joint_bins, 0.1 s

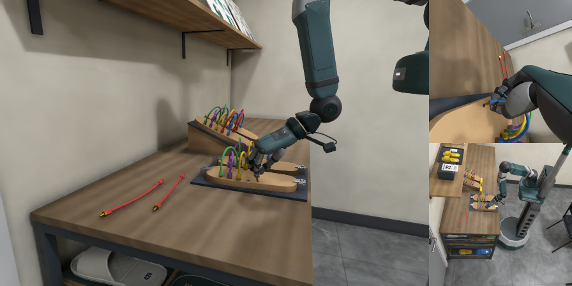R joints -26 62 132 -66 -32, 441 183 62, 41 -15 -90, 61 78 15, 2, tips 16 38 124, 24 55 126, 6 54 125. Torso joints 784. Base. Camera 219 822 307, 48 -84 -25, -87 -50 1

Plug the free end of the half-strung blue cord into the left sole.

128 130 127 127 128 0 128 128 128 128 128 128 128 128 128 128 128 128 128
